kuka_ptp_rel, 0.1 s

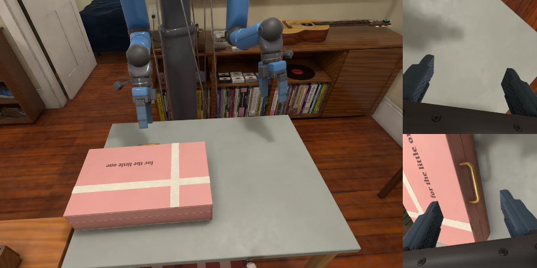R joints 11 -29 131 -4 -73 -81, 358 -285 150, 46 -15 -87, -82 30 -49, 80. L joints -9 -6 124 -3 -98 -82, 452 171 192, 34 0 -94, 94 1 34, 94. Torso joints 767. Base. Camera 1011 -337 662, -68 27 -68, 39 92 -2

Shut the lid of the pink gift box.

R: PTP_REL {A1 0.39, A2 1.65, A3 1.74, A4 0.43, A5 -5.22, A6 -0.56}
R: GRIP(85.3)
